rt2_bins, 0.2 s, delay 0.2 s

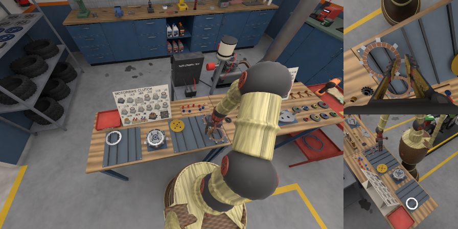R 409 -195 51, 1 0 -100, 38 92 0, 25. Base. Camera 47 172 926, 55 -11 -83, -20 -98 0

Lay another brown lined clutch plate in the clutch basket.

0 131 164 140 128 127 135 217 128 128 128
